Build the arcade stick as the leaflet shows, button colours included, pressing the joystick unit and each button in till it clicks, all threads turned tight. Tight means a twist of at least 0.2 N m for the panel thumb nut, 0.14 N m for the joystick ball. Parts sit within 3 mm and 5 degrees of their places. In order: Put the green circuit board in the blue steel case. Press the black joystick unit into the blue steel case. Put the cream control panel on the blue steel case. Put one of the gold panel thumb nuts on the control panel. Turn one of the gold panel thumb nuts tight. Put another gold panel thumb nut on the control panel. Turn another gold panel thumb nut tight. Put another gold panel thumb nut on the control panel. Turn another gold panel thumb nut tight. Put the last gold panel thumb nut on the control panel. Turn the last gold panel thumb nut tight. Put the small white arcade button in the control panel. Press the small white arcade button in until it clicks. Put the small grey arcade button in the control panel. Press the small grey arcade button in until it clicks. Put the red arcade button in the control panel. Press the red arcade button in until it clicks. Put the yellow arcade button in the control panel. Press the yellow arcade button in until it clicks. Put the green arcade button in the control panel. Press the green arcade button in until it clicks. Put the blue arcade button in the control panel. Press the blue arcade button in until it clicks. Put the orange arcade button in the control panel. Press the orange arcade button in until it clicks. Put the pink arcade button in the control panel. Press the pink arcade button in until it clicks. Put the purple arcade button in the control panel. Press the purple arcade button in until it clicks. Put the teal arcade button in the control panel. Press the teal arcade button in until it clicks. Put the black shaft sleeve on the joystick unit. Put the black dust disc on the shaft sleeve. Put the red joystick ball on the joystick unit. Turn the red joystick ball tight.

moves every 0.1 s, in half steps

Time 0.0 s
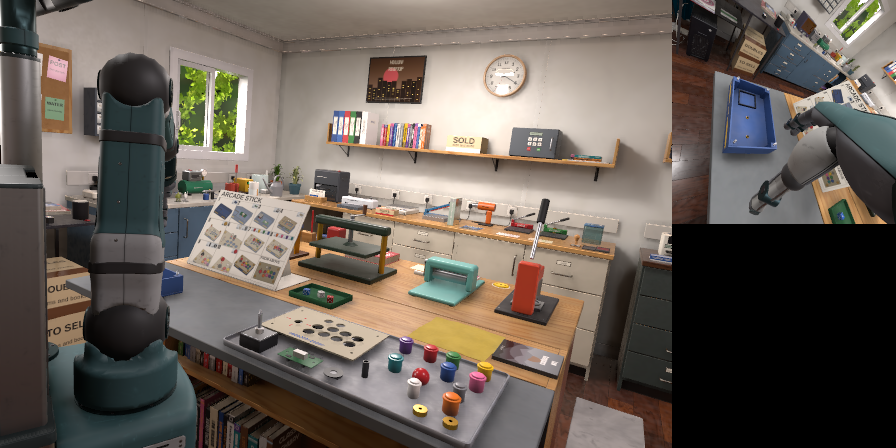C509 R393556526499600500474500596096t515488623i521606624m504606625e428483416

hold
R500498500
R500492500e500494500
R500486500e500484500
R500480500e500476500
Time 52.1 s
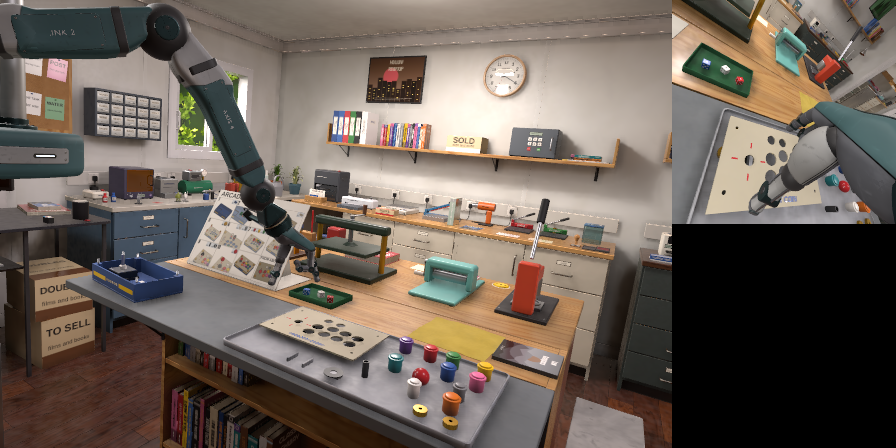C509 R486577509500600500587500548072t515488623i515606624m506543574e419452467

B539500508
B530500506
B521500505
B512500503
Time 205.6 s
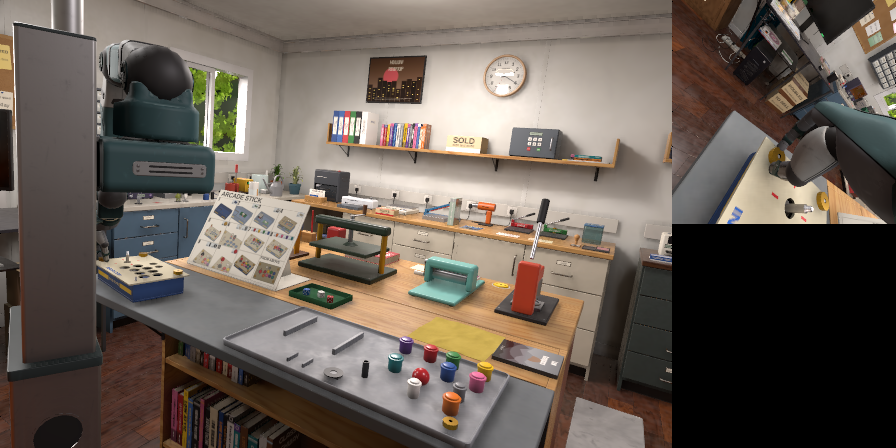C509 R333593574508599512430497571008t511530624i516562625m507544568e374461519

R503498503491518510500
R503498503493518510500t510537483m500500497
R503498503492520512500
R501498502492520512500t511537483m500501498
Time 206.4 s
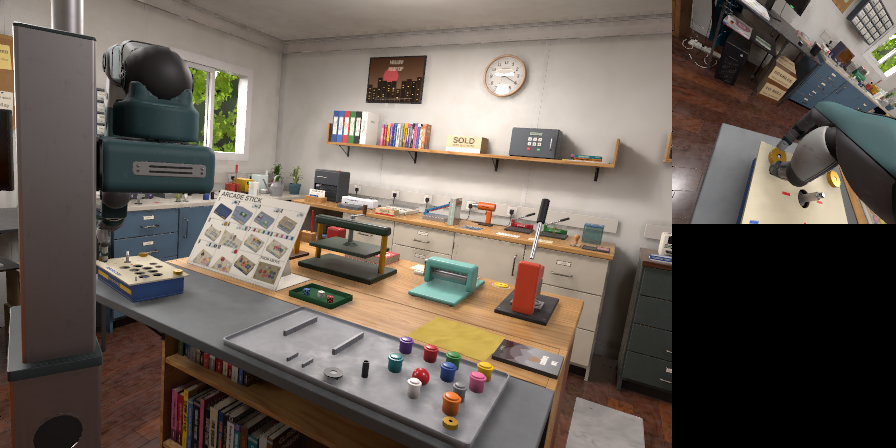C509 R334593574493600499451497587009t511530624i516562625m507545563e375461520

R502498501495516511500
R503498503497516511500
R505500504497516511500
R507500504495516511500t505535483
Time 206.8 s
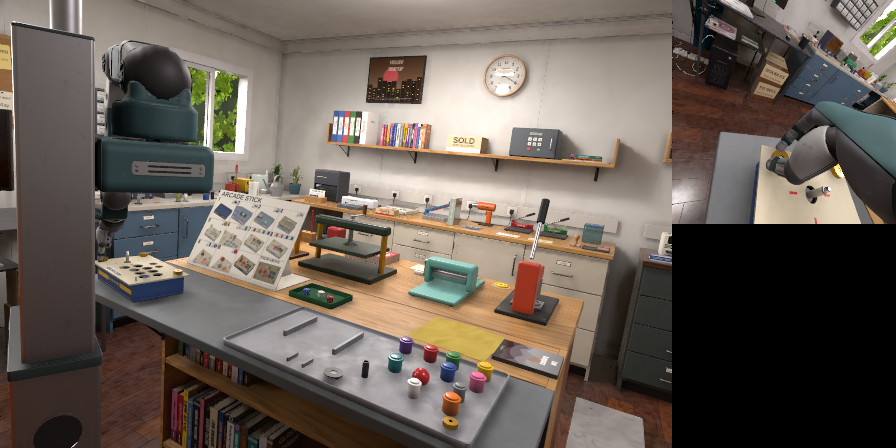C509 R333593574485599497462497592005t517532623i517560624m507545563e375462520

R507498504497514511500
R507498504497514510500
R507500504497514510500
R508500502497512510500
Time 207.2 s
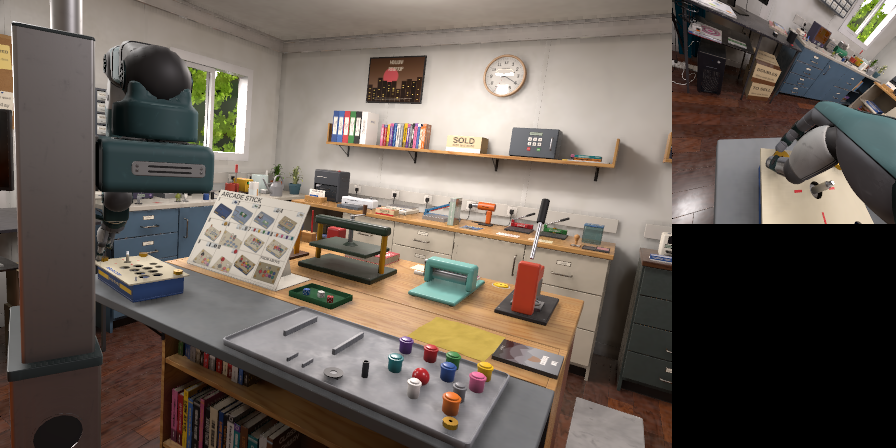C509 R332592575477597497471496596000t523544620i518552622m507545563e376462521

R513504498496508505500t498523488i505474485
hold
Rt491491506i498511504m499499512
R512506495t491492505i498511503
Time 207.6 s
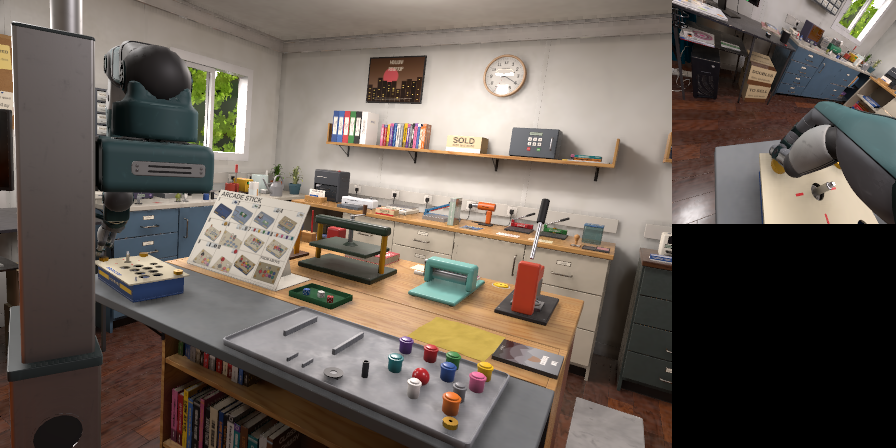C509 R332592575474596497475496597000t524547619i517552622m507545563e376462521

Rt492495504
Rt491478503i499509501m500500502
Rt488467502i499512500m500500501
Rt487463501
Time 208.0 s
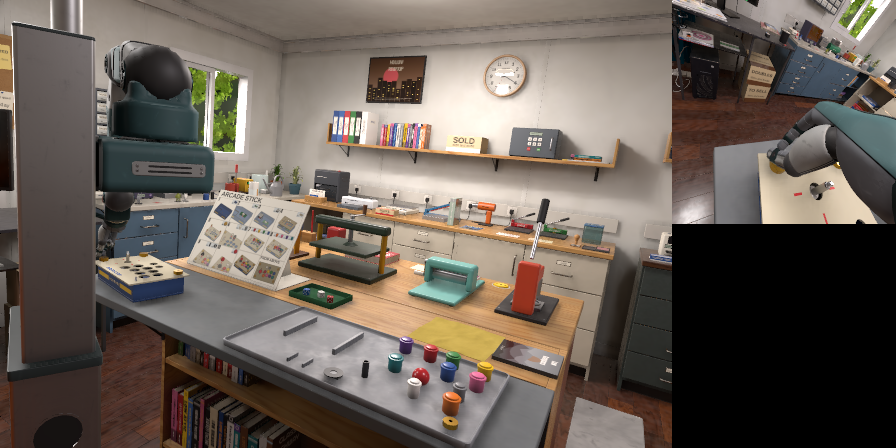C509 R332591575473596497475496597000t524543622i515565625m506543574e376462521

Rt485466500
R502502499t494488499i500502500
Rt502505501
Rt505511501
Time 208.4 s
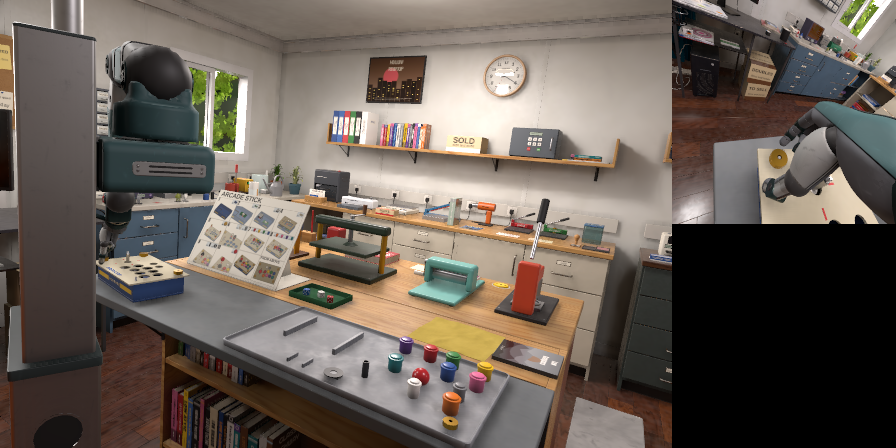C509 R334592575474597496475497597033t511510623i515573625m506543575e376462521

Rt504510501
Rt502506500
hold
hold
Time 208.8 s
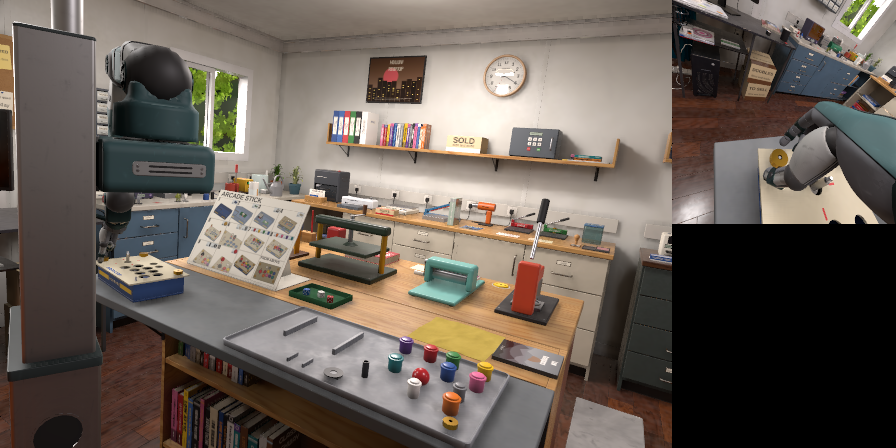C509 R334592575474597496475497597023t515520624i515573625m506543575e376462521

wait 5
R500498500
hold
R501496498
R501492498
R500488500
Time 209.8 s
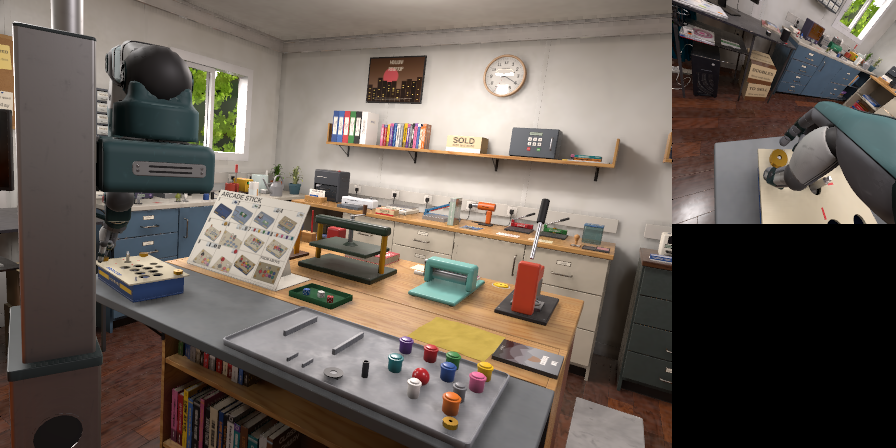C509 R334592574474597496475497597023t515520624i515573625m506543575e376461521

R500486500
R500486500
R500492500
hold
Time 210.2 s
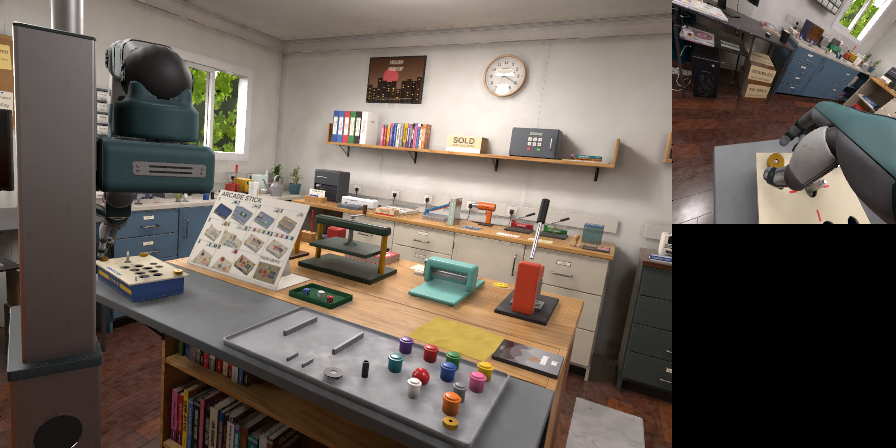C509 R334589575474597496475497597023t515520624i515573625m506543575e377459520

hold
R504498499501496496500m500500499
R508498500502494494500t501506499i501493499m500500498
R506498502502492492500t501500500i500499500m500500499
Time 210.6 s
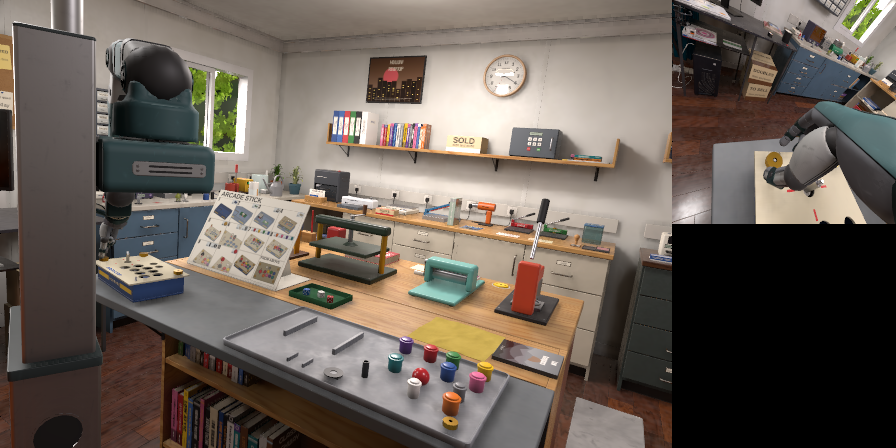C509 R334589575476597496473497596023t515520624i515573625m506543574e377459520

R500500500503488490500t501508499i501492499m500500499
R496508499507478483500t500498501i499503501m500500501
R494516498512466474500
R494514498515458471500
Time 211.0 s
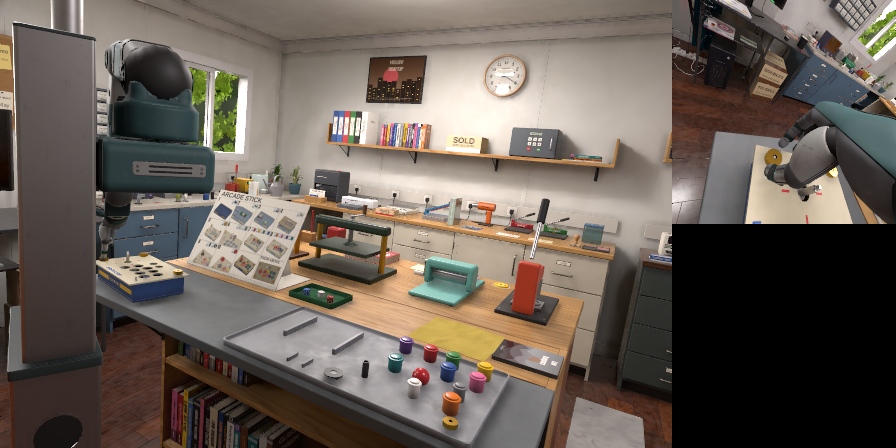C509 R334591575489599499457497590019t515523624i515571626m506543574e376460520

R495506496517456472500i500501500
R495500494518458474500
R495498494520458475500t500502500i500498500
R495500494523458478500t500507499i500493499m500500499
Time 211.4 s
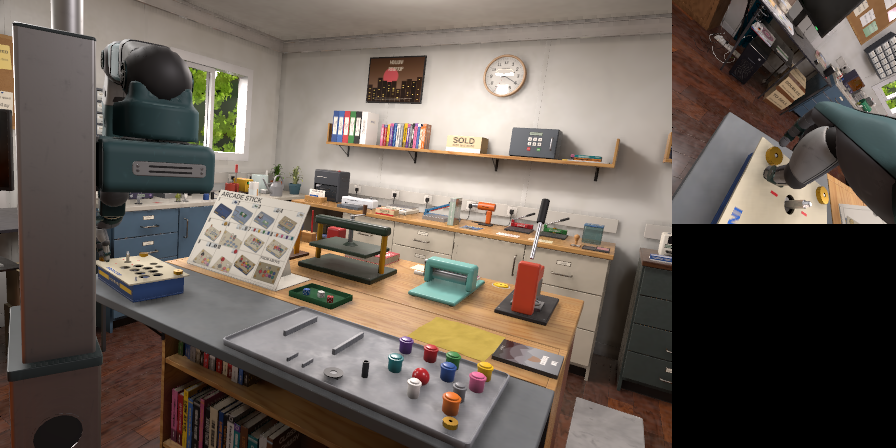C509 R334591574508599512430497571021t515522625i515572626m506543574e374460519

R497502495525460480500t500502500i500498500m500501500
R499504496516476488500t500501500i500499500m500500501
R499506496506492495500m500500501
hold
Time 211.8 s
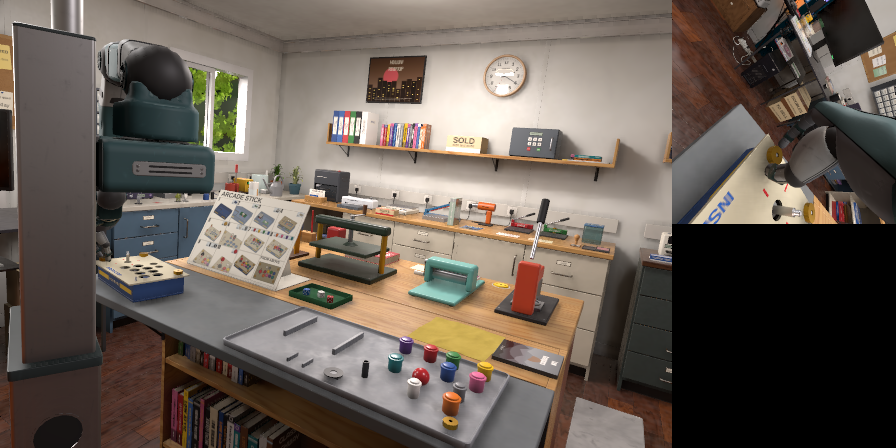C509 R334592574514596526417497556017t515525624i515569626m506543574e373461519

R500502500
hold
hold
R499500502
Rt500505500i500494500
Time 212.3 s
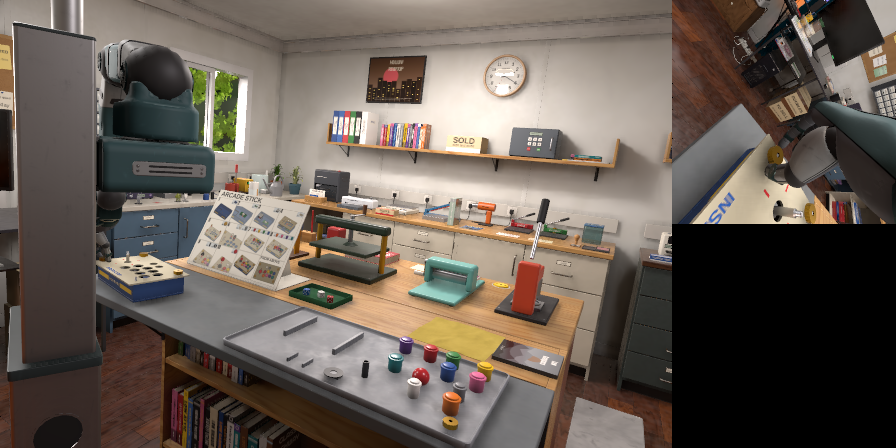C509 R334593574514596526417497556017t515525624i515569626m506543574e373461519

hold
R498498499498502501500t500505500i500494500
Rt500505500i500494500
Rt501506498i501493498
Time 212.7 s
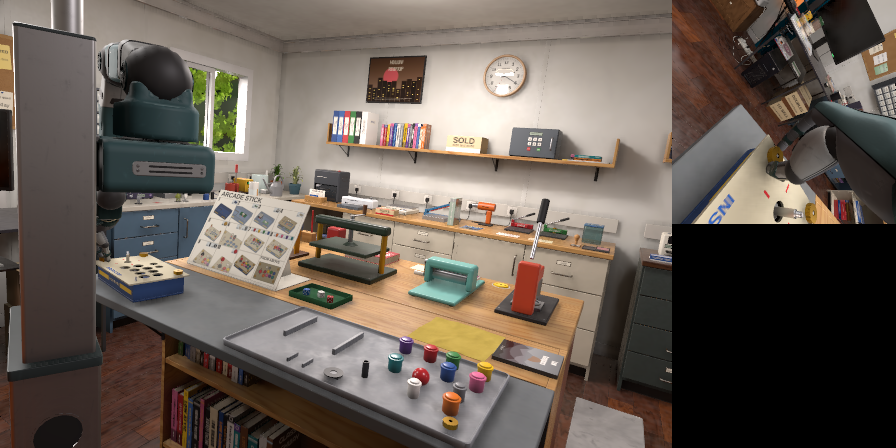C509 R334592574514596525418497557010t515528625i515563626m506543574e373461519

R500500500499502502500t503522493i504479492m500500497
R500500500498504501500t504535484i506468483
R502498501494510505500t505538482i507465481m500500497
R499498502489516509500t505538482i506464481m500500497
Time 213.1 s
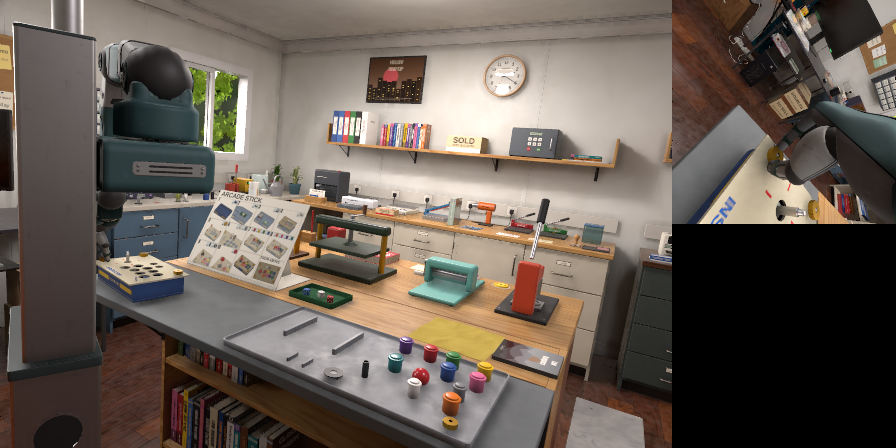C509 R334593574512597521421497562007t514530624i516561625m506544571e373461519

R499498502489518509500m500500497
R501498502488520511500i507465481m500500497
R501498502488520511500m500500497
R501498502491520510500t509538481m500500497
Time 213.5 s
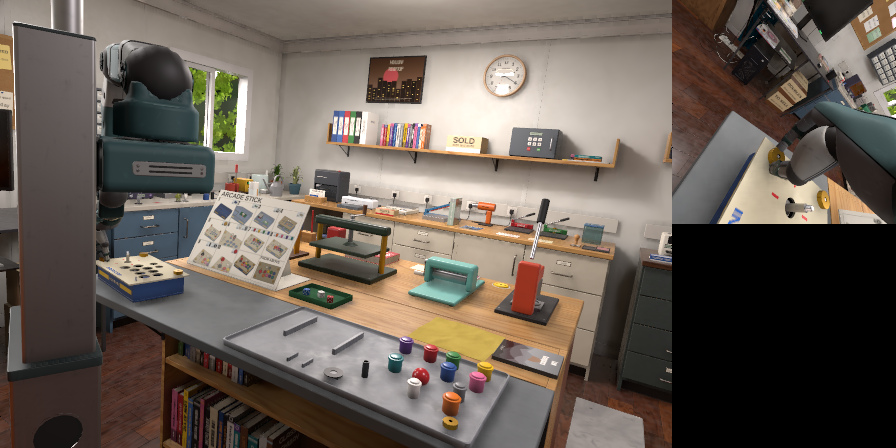C509 R334593574507599510431497572007t511530624i516561625m506544568e374461519

R503498503491518510500
R503498503491518510500m500500497
R503498503493518510500
R503498503492518512500
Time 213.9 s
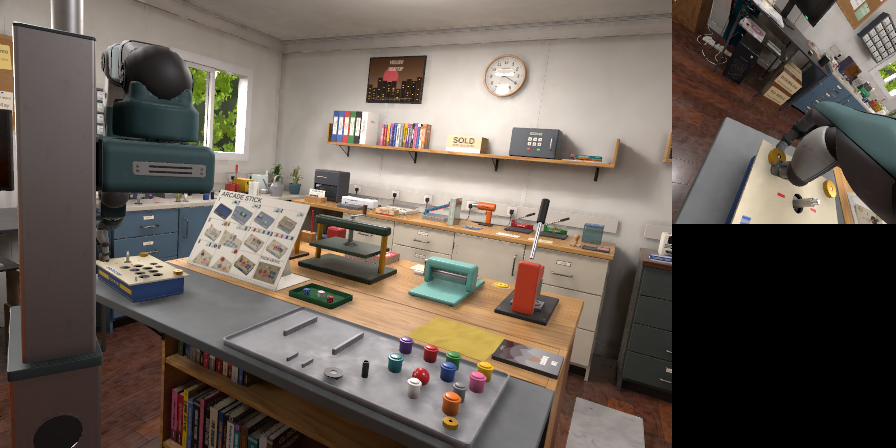C509 R334593574500600504442497581007t509531623i516561625m506544564e375461520

R503498503493518510500t513538482m500501498
R503498503493518510500
R503498503495518511500t515538482
R504498501495516511500
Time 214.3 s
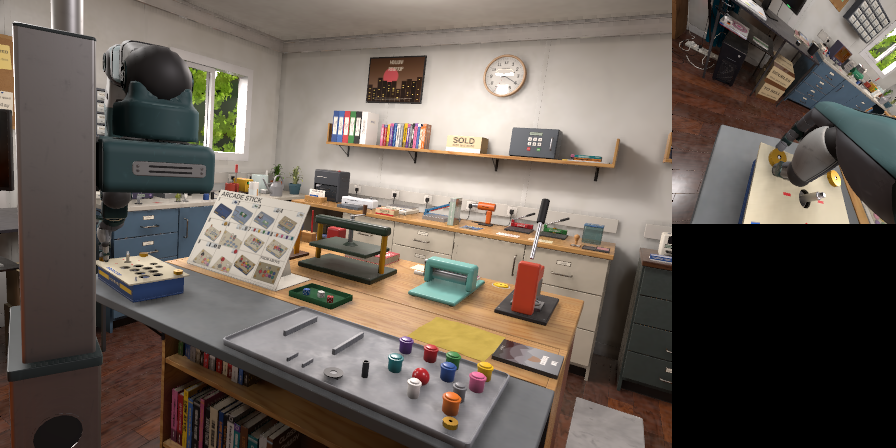C509 R334593575493600500452497587007t507531623i517560625m506545563e375461520

R504498501495516511500t518538482
R504500501495516511500
R504500501495516511500
R504498501495514511500t519538481
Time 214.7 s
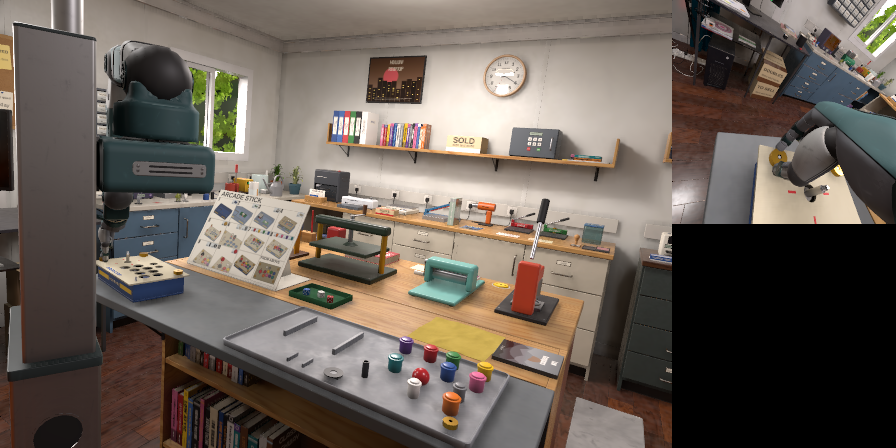C509 R334592575485599497462497592006t507531623i517560625m506545563e376462520

R504500501497514510500
R504500501497514510500t520538481i506466482
R504500501497514511500
R503500503497514510500t521538481
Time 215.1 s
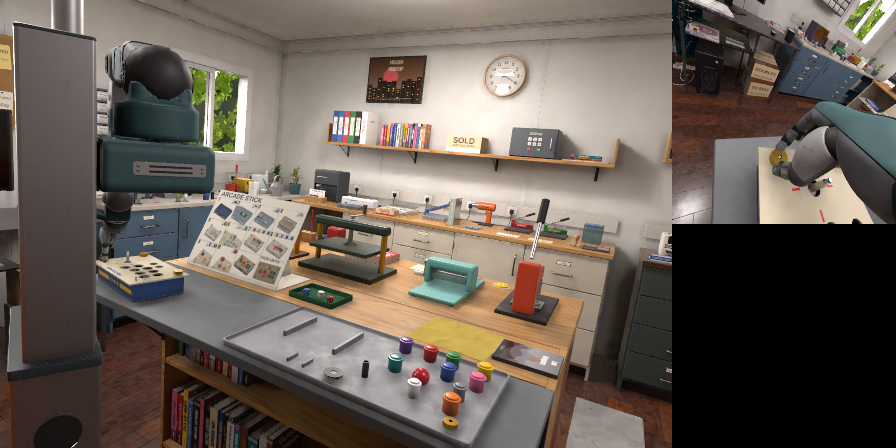C509 R334592575477597496472497596006t507531623i517561625m506545563e376462521

R503500503498508506500
Rt522538481
hold
Rt523539480
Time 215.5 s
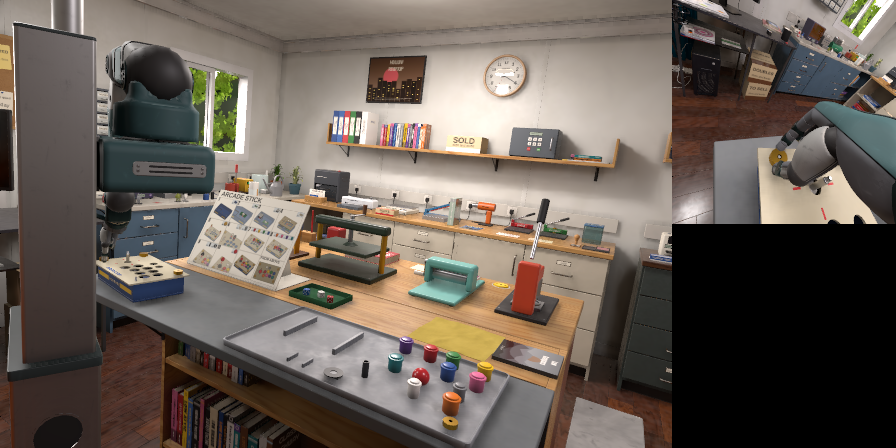C509 R334592575475597496474498597007t508531623i517561625m506545563e376462521

Rt516530489i504473488
R501498502501498498500t507511498i501490497
R503498503502494494500t499499500i500501500
R504498501502492492500t499497500i500503500
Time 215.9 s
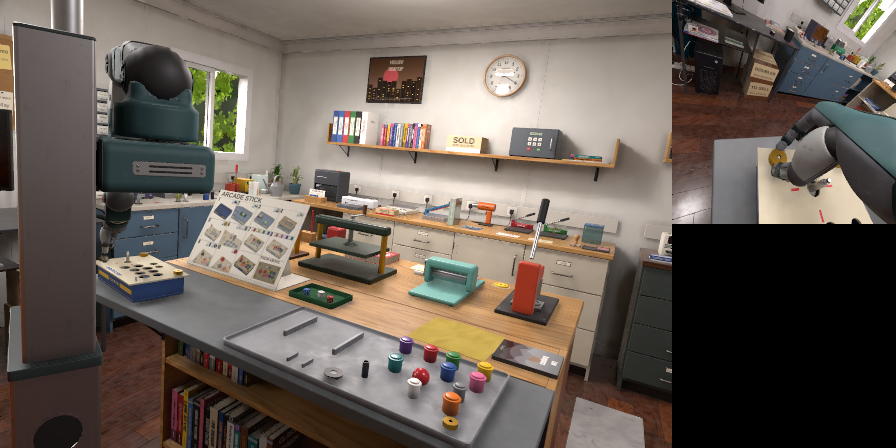C509 R334592575478597496471498596010t507529624i517562626m506545563e376462521

R502498501504490493500t500496499i500505500
R500496500507478485500t504490500i499511500m500499505
R497496497509466476500t506492501m500498507
R495496496512460472500t506496501i499505500m500499509
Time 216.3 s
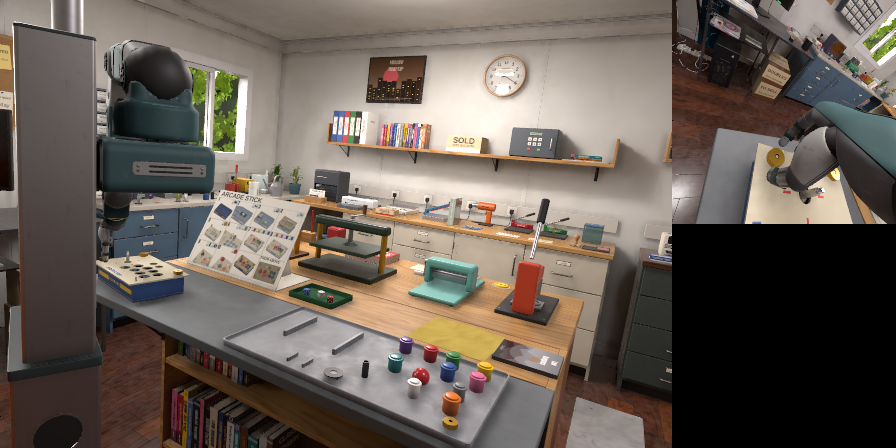C509 R334592575489599498457497590021t510521624i516572626m506543567e376461520

R495498496516460474500t504500501
R495498496518458476500m500501504
R495500496520460477500t502502500i500499500m500500503
R495500494521460477500t502508499i501492499m500500501
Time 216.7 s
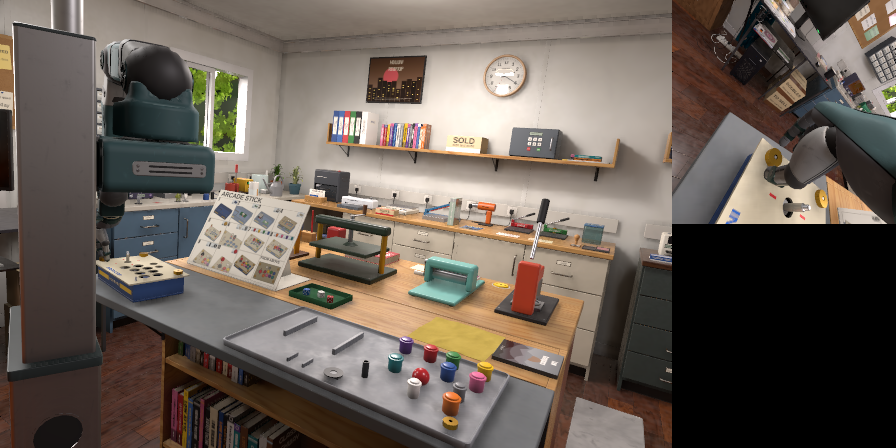C509 R334591575507599511431497572022t514521625i516572626m506543573e374460519

R498502493523462480500t501502500i500498500m500500501
R497504495514476488500t501510498i501490498m500500499
R499506498t500499500i499501500m500500501
R500504500
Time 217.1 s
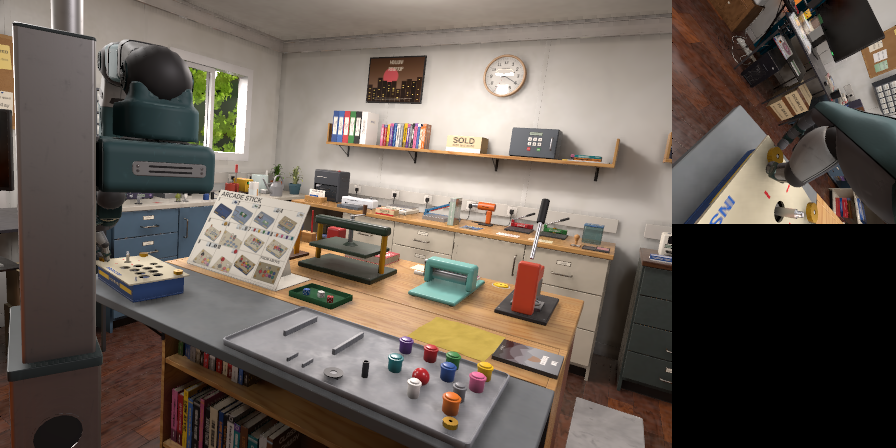C509 R334592574514596523419497558012t515527624i516565625m507543574e373461519

Rt500496501m500500501
hold
Rt500499500
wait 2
Rt500505500i500496500
hold
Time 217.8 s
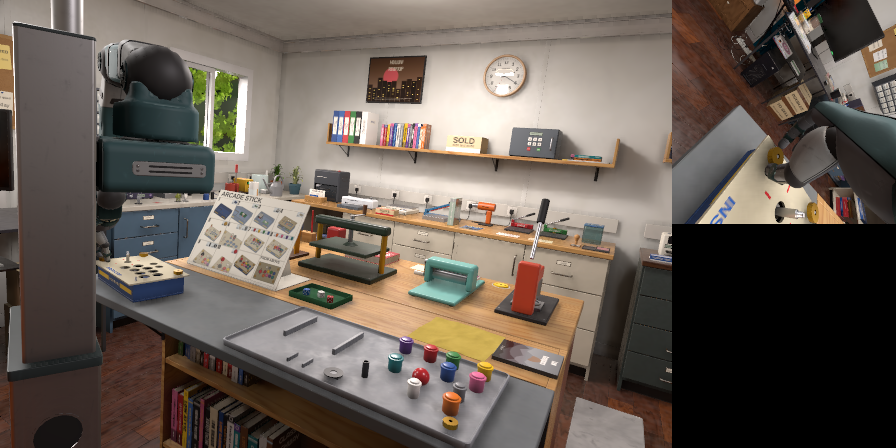C509 R334592574513596523419497558016t515525624i515568625m507543575e373461519

R502500501499502502500i500496500
Rt500499500i500495500
hold
R500500500498502501500t500501500i500499500
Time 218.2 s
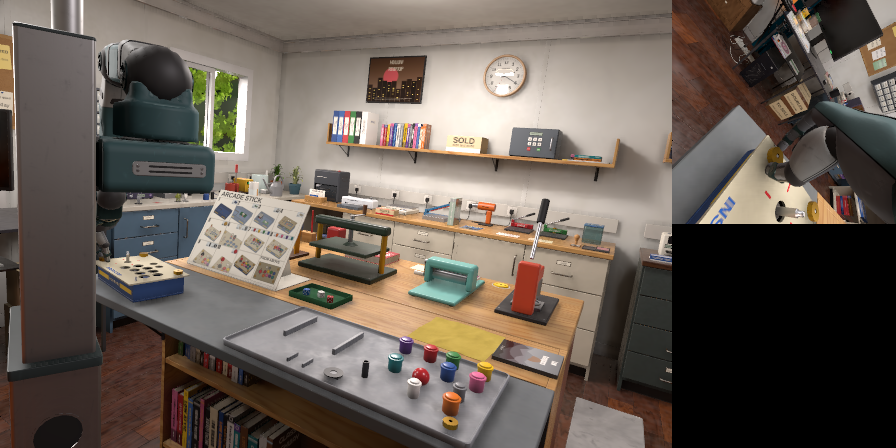C509 R334592574513597523420497560012t515526624i515563626m507543575e373461519

R500500500498504501500t501516496i502487495m500500498
R500498500494510505500t503530489i505473488m500500497
R501498502489516509500t504538482i507465481m500500497
R501498502488520511500t503534485i506469484m500500497
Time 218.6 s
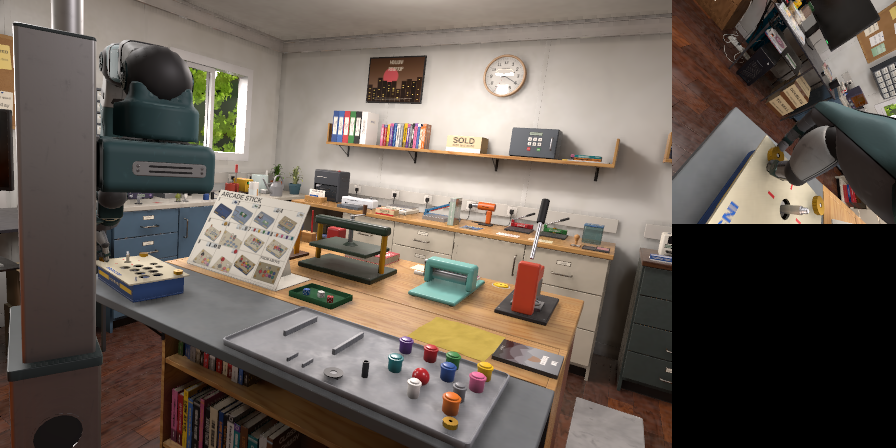C509 R334593575510598516426497567007t515530624i516561625m507543572e374461519

R499498502488520511500t503527490i505474489m500500497
R499498502491518510500t502520494i503481493m500500497
R501498502491518510500t504519494i503483494m500500497
R501498502490518512500t504518494i503484494m500500497
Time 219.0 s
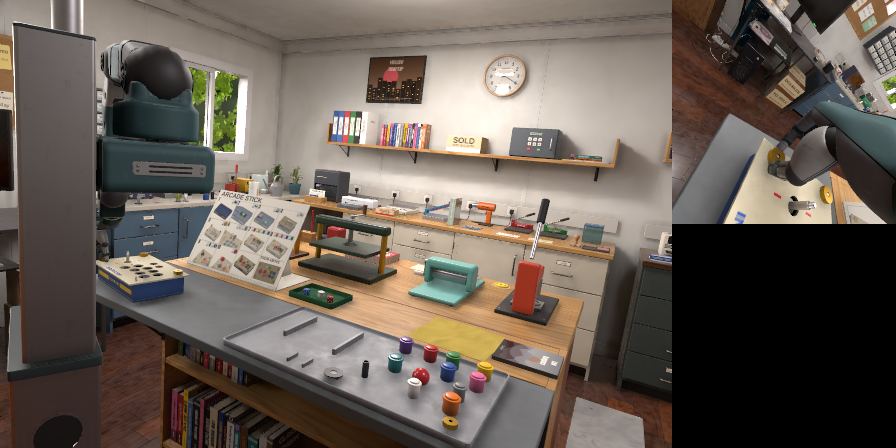C509 R334593575504600507436497577008t513529624i516561625m507544568e374461519

R501498502492518512500t505518495i502485495m500500497
R502498501493518510500t506520494i502483494m500500497
R502498501493518510500t507524492i503479492m500500497
R502500501493518510500t508528490i504476490
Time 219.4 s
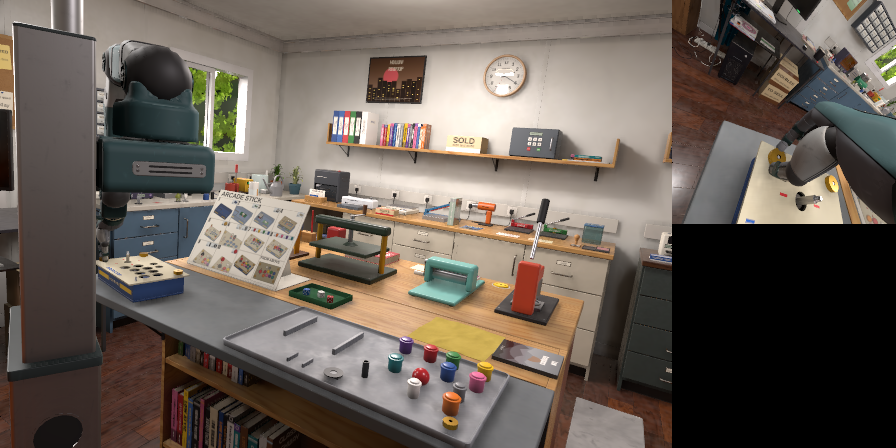C509 R334592575496600501447497585008t511529624i516561625m507544564e375461520

R504500501495516511500t509531487i505473487m500501498
R504498501495516511500t511535485i506470485
R504500501495516511500t512538482i507467482
R504500501495516511500
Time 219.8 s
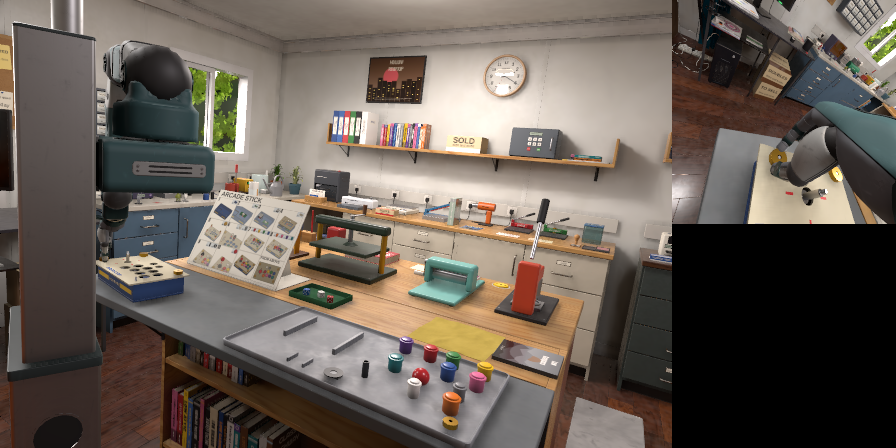C509 R333593575489599498456497590007t509530624i516560625m507545563e376461520

R504498501495516511500
R503500503495514511500t515537482
R503500503497514510500
R504500501497514510500
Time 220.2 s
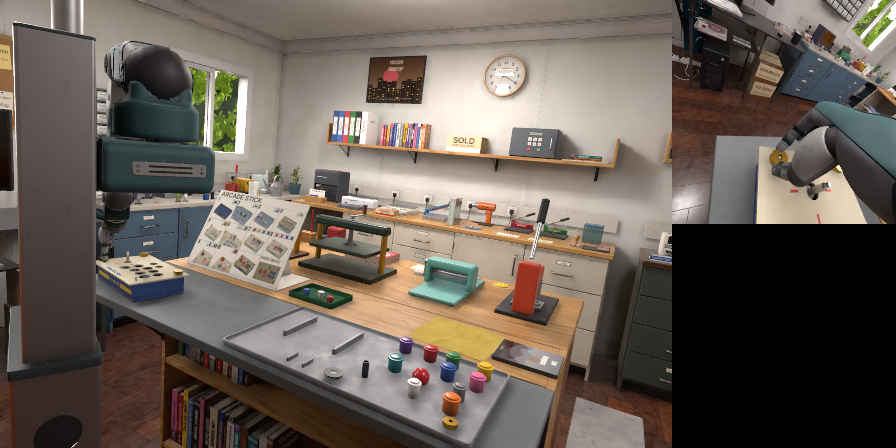C509 R333592574481598496467497595007t507531623i516560625m507545563e376462521

R504500501497512510500t518537482i507468483
R503500503498508506500
hold
hold
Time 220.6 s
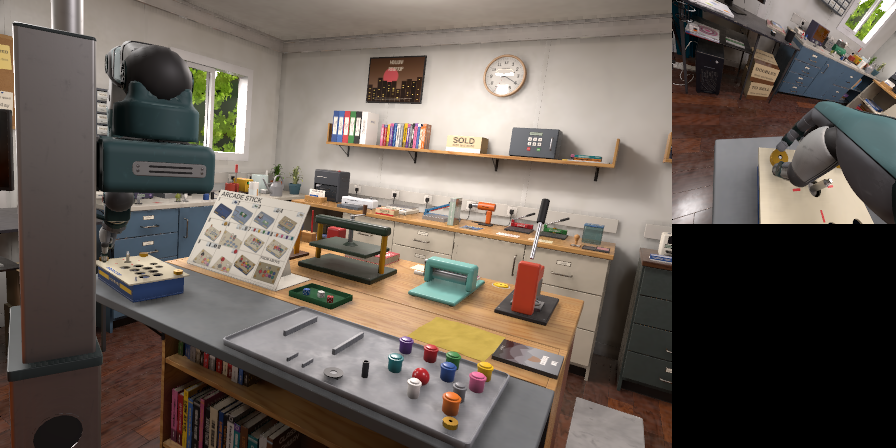C509 R333592574477597496472498596007t507531623i516561625m507545563e376462521

R505500504501498498500t511520494i503483493
R505498504502494494500t500501500i500499500
R505498504504492495500t500498500i500502500
R504498501504492495500t500496500i499504500
